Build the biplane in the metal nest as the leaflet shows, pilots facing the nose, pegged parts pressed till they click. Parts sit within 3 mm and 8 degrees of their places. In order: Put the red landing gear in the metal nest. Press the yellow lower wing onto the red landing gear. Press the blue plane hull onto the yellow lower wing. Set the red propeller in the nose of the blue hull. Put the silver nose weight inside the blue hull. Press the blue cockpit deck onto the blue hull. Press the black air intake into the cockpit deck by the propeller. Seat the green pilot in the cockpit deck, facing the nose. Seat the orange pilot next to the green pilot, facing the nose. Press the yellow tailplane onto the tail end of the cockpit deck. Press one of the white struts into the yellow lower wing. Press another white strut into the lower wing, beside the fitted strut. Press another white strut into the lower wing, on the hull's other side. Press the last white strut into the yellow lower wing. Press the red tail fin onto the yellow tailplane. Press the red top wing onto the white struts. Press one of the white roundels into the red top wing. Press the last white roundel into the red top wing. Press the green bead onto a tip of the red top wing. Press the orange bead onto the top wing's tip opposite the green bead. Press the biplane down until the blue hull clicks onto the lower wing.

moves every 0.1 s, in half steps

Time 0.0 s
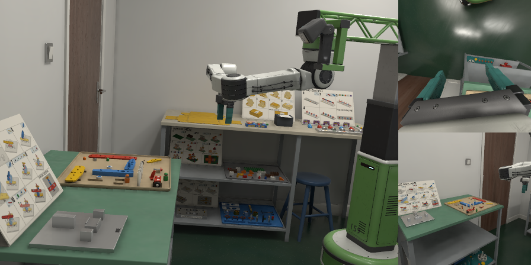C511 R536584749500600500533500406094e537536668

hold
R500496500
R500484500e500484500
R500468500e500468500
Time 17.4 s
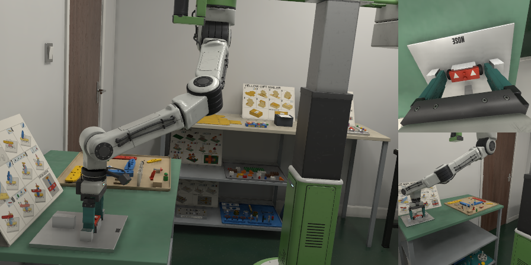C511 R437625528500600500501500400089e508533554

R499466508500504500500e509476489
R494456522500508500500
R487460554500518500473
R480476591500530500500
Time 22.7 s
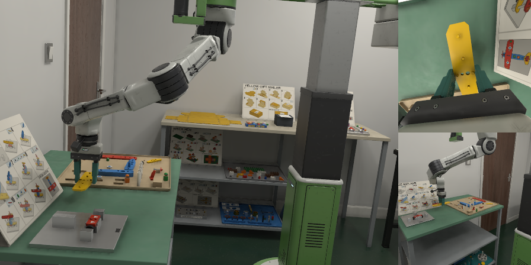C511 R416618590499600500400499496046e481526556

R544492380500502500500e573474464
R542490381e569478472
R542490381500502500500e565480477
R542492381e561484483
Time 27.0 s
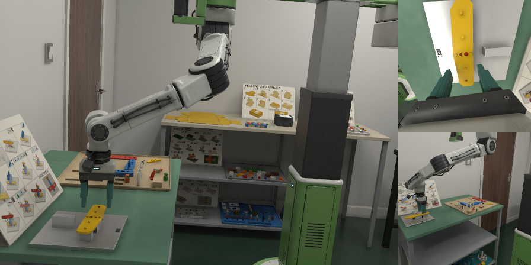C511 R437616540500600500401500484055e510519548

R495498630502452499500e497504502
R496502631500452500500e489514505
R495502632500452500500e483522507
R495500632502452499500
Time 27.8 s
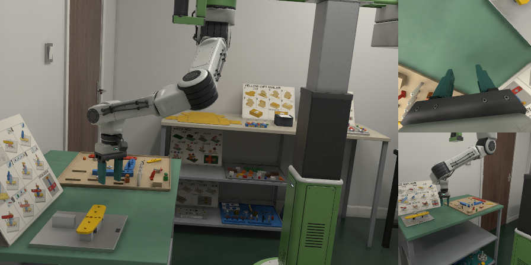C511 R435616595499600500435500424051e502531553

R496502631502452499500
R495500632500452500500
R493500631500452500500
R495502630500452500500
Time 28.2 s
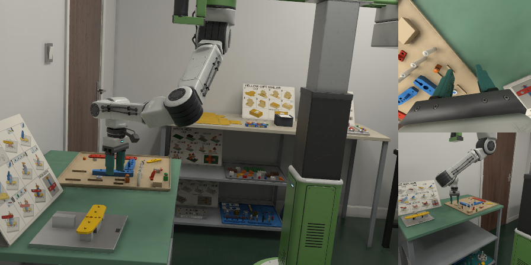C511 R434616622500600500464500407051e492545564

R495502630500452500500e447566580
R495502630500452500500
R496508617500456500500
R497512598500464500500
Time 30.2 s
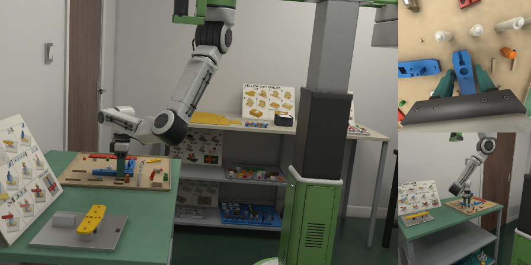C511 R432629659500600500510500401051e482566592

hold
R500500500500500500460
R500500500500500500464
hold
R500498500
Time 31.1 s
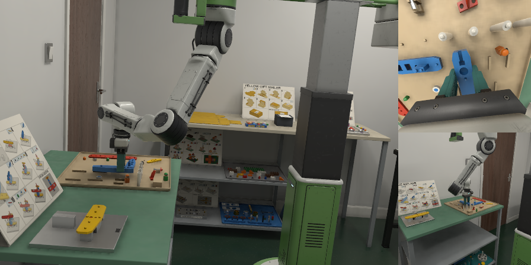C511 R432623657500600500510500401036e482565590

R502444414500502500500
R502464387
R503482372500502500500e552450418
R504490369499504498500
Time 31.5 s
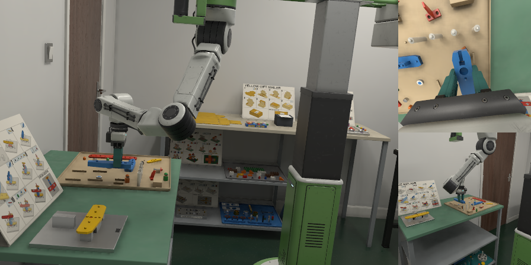C511 R433615635499600500509501400036e490556575

R503494367
R503494367500502500500
R503494367500502500500
R503494367500502500500
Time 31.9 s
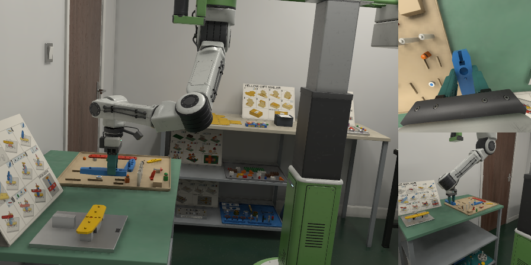C511 R433613607500600500507500400036e503546563

R504494369500502500500
R504494369498504501500
R503494367
R503494367498502501500e528462477
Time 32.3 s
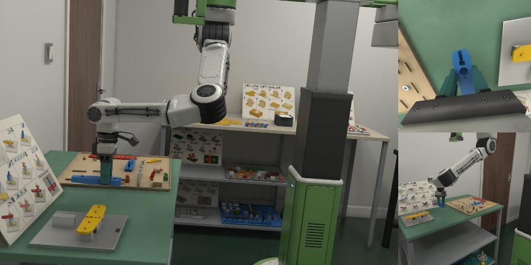C511 R434612579500600500504500400036e512539557

R503494367500502500500e520464480
R503492367e511470485
R504494369500502500500e503476488
R502496370498504501500e496478488
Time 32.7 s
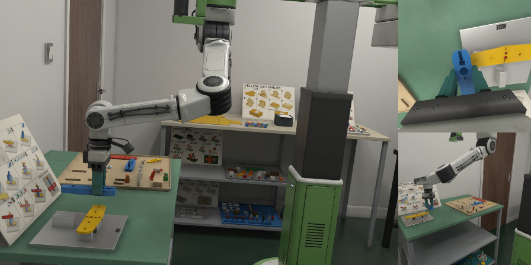C511 R434611551500600501503501400036e515532553

R504500379e487484492
R503506394498502501500e482490496
R502512427e482496498
R501516460
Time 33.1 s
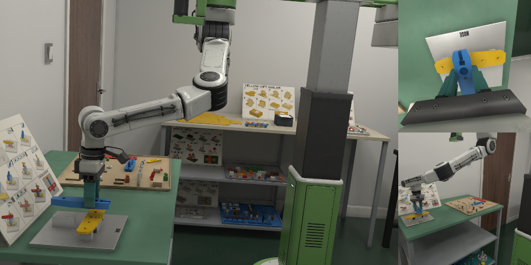C511 R435613529500600501501501400036e511530552

R499510486
hold
hold
hold
hold
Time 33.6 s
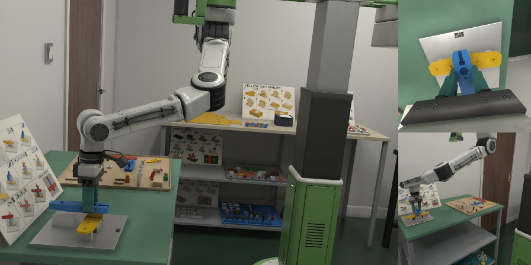C511 R435614527500600500501500400036e510530552

R498510501500502500500
R498518501
R498520501
R500514500
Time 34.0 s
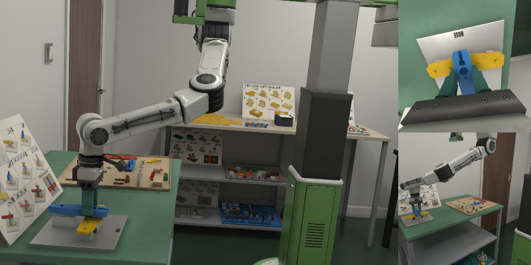C511 R435617528500600500500500400036e509532553

R500514500
R500516500
R500516500
R500522500
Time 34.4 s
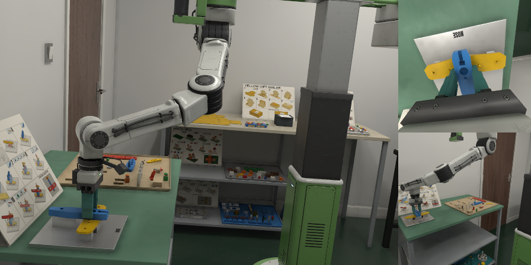C511 R435619527500600500500500400036e508532553

R500522500
hold
hold
R500516500
R500512500
R500506500
R500502500500500500513
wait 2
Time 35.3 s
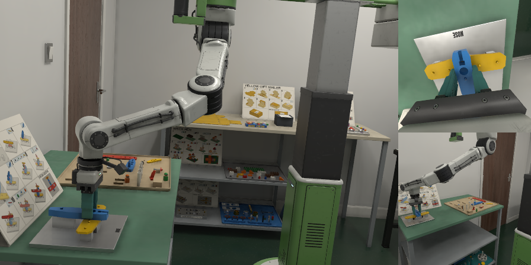C511 R435619527500600500500500400036e508533553

hold
R501502502
hold
R500496500
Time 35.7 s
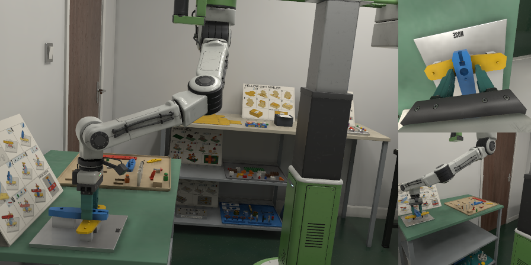C511 R435619527500600500500500400049e508533554

R500486500
R501472504
R506464523
R512462548500500500527e536484491
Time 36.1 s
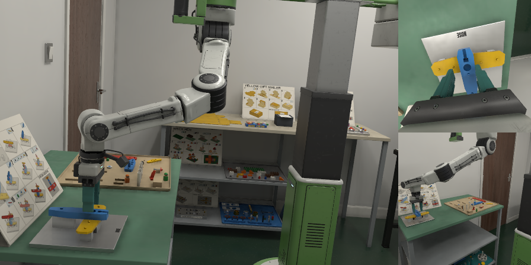C511 R435614529500600500500500400049e511531553

R521472584e545492497
R527486612e548504505
R530496627502498499500e544514510
R531500628e535518511
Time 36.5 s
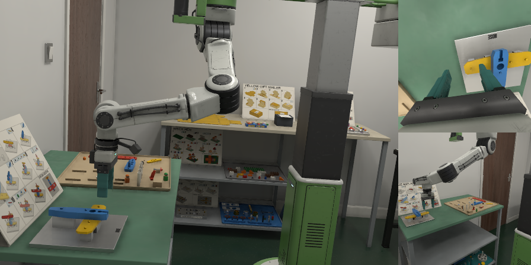C511 R440610550500600500501500400066e520531553

R529500629502498499500e529522513
R529502629e521524515
R531502628502498499500e512526516
R531500628
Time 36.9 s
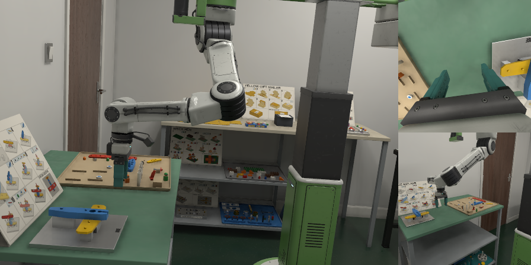C511 R447611581500600500502500400076e525536556

R529500629502498499500
R529500629
R531500628500498500500
R530500627
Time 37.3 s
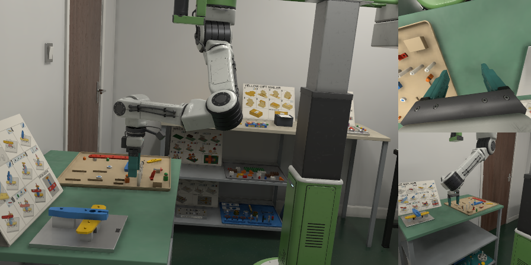C511 R454611608500600500504500400076e523544561

R528500628
R528500628502498499500
R531500628
R531500628
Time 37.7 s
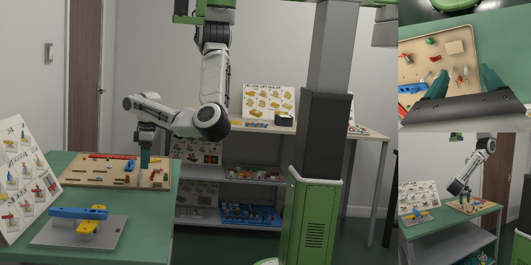C511 R460611635500600500505500400076e515555570

R530500627500498500500
R530500627e417544560
R530504627e385526553
R530512624e383520563
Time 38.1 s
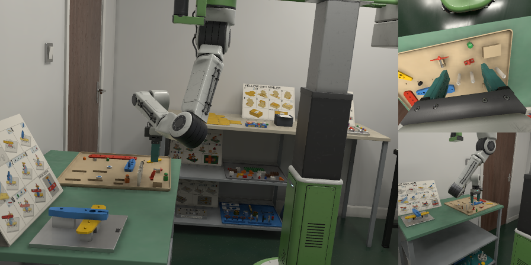C511 R466611661500600500506500400076e498565582

R527528609502498499500e427528573
R522540588
R512542553
R505534524
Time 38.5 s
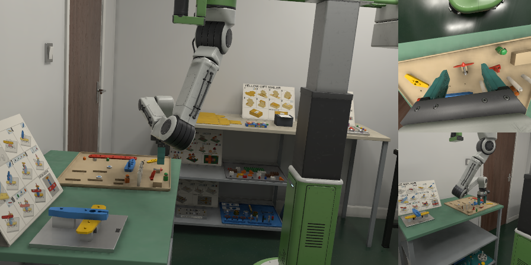C511 R470619677500600500507500400076e488570596

R502518506
hold
hold
hold
R500510500
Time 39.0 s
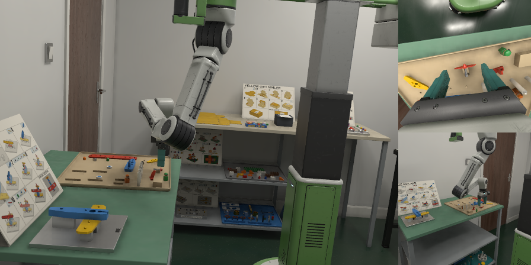C511 R470621677500600501507501400076e489571596

R502524499498500501500
R500536497
R499540498
R500532500
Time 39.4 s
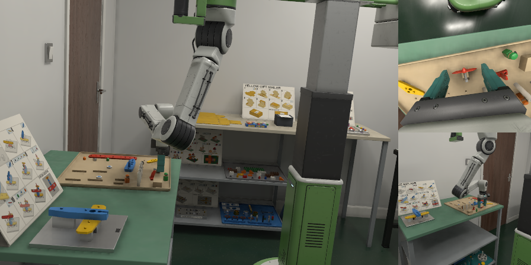C511 R470628677500600500507500400076e489571596

R501522502500500500460
R500510500500498500460
R500502500500500500460
R500500500500500500500
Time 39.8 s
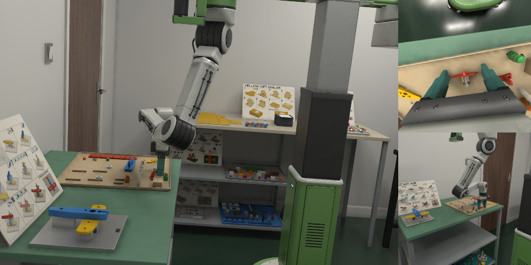C511 R470630677500600500507500400070e489571596

R500500500500500500460
R500498500500500500460
R500498500500500500490
R500500500500500500490
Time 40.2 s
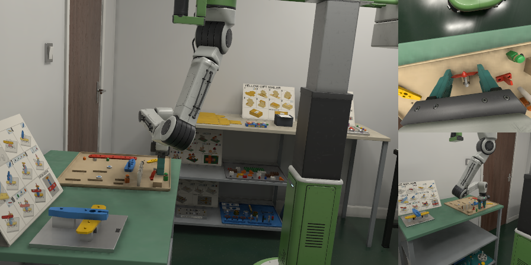C511 R470630677500600500507500400059e489571596

R500498500500500500490
R500486500
R500470497
R498448480
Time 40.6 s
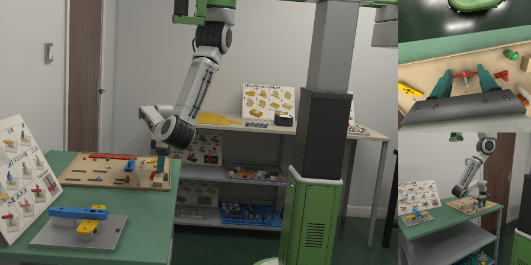C511 R470626676500600500507500400059e489570595

R494436457
R487442421500500500500e510458429
R484458393e523438402
R483474374500502500500e533422389
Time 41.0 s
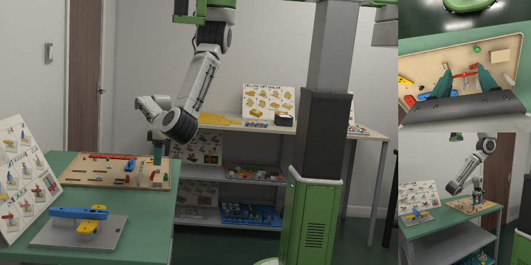C511 R467615658499600500507500400059e490562581

R482486372e541416393
R482490372e551412404
R482488372500502500500e555408416
R482488372e559408428
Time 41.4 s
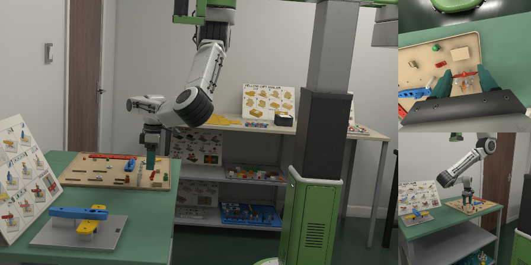C511 R463613631499600500505500400059e500543561

R482490372e560410439
R482490372500502500500e559414452
R482490372
R482488372
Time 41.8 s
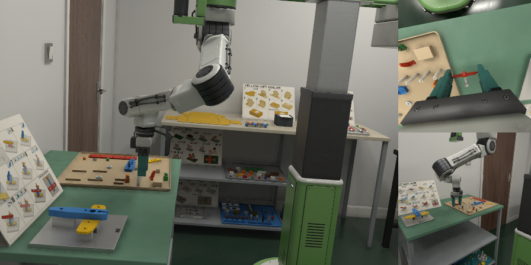C511 R460611605500600500504500400059e513525550

R481488371
R481490371500502500500
R482490372
R482488372498502501500
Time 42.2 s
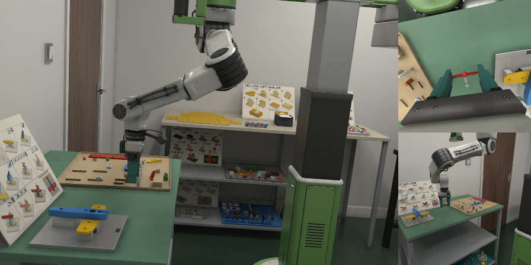C511 R456608577500600501503501400059e521512546

R482488372
R482490372
R480492374500502500500e500484497
R480492374e490490497
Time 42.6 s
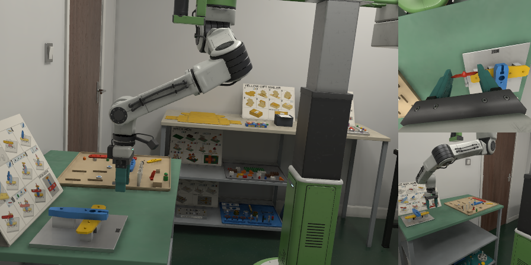C511 R451606550500600501502501400059e524508545

R481498375498502501500e484504499
R485518390498502501500e480522502
R487534411e474532504
R493540446
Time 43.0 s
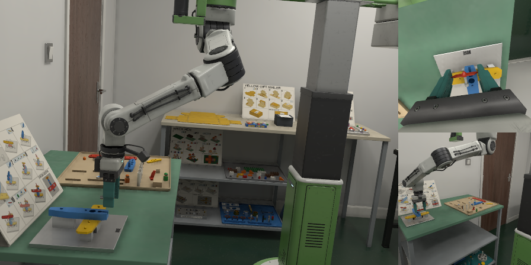C511 R448611529499600501501501400059e520511546

R496534478
R499520496
hold
hold
hold
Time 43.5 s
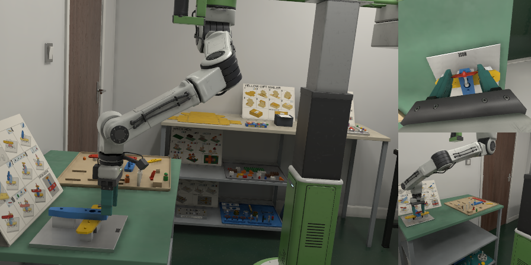C511 R448614527499600500501500400059e518515546

R500500503
R500500503500500497500
R501502502500500490500
R503504500502500482500
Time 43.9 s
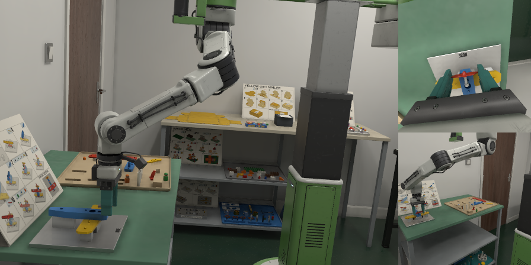C511 R448615527504600500501500400059e516515546

R503506500500500473500
R504506502501502470500
R501506502500502480500
R501508502500500493500
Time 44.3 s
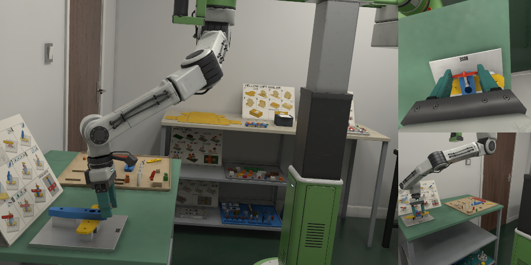C511 R449616527520598501500501400059e505515547

R498506501
R496502501
R494502499499500508500
R496506501498500518500
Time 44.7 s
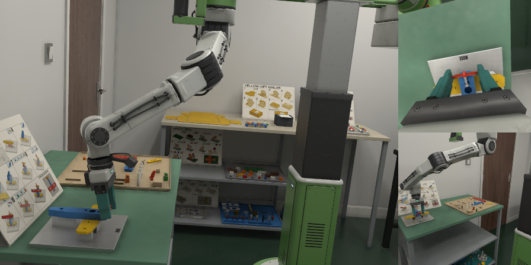C511 R448617528516599500501500400059e505516547

R498508501500500527500e553504498
R498508501501500529500
R500508500501500519500
R502508499
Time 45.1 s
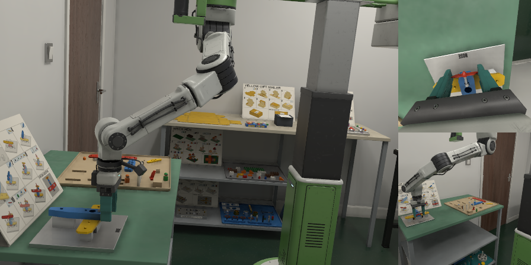C511 R448619528501600501500501400059e515517547

hold
hold
R500498500498500501500
hold
